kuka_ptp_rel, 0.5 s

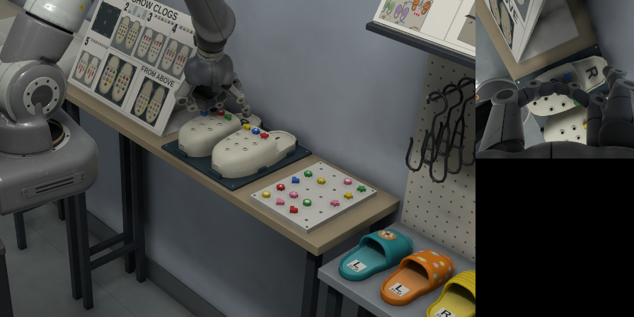R joints -9 33 6 115 28 26 -6, 570 211 83, 15 32 -93, 95 -31 4, 0, tips 0 -11 157, 30 96 175, 0 7 160, -30 96 176. Torso joints 773. Camera -350 -1234 941, 50 71 -50, 83 -56 4

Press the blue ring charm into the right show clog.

PTP_REL {A1 -18.34, A2 2.47, A3 -16.38, A4 -5.99, A5 -12.81, A6 8.98, A7 34.05}
GRIP(15.8)
SET_thumb({thumb_x 0.0, thumb_y -11.7, thumb_z 2.5})
SET_index({index_x 0.0, index_y 22.3, index_z -15.1})
SET_middle({middle_x 0.0, middle_y 17.0, middle_z 4.2})
SET_ring({ring_x 0.0, ring_y 21.6, ring_z -15.9})
